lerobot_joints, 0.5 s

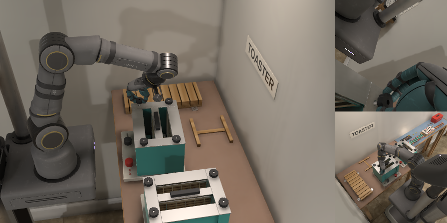R joints -19 8 -13 105 32 95 -159, 348 122 179, 11 23 -97, -89 45 1, 18, tips 12 24 104, 18 54 105, 3 55 105. Torso joints 531. Base. Camera 271 -900 1009, 13 75 -65, 99 -16 0
{"j1.pos": -18.7, "j2.pos": 8.4, "j3.pos": -13.3, "j4.pos": 104.9, "j5.pos": 31.8, "j6.pos": 94.6, "j7.pos": -158.6, "grip.pos": 22, "thumb_x.pos": 12.5, "thumb_y.pos": 23.9, "thumb_z.pos": 103.8, "index_x.pos": 18.3, "index_y.pos": 54.3, "index_z.pos": 105.1, "middle_x.pos": 3.0, "middle_y.pos": 54.8, "middle_z.pos": 104.8, "t1.pos": 531.0, "forward.pos": 0.0, "left.pos": 0.0, "turn_left.pos": 0.0}

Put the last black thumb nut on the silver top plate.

{"j1.pos": -18.7, "j2.pos": 8.6, "j3.pos": -13.3, "j4.pos": 105.2, "j5.pos": 31.8, "j6.pos": 94.1, "j7.pos": -158.9, "grip.pos": 4, "thumb_x.pos": 13.8, "thumb_y.pos": 38.4, "thumb_z.pos": 99.3, "index_x.pos": 17.5, "index_y.pos": 44.6, "index_z.pos": 102.2, "middle_x.pos": 3.3, "middle_y.pos": 50.0, "middle_z.pos": 102.9, "t1.pos": 531.0, "forward.pos": -0.1, "left.pos": -0.1, "turn_left.pos": 0.0}
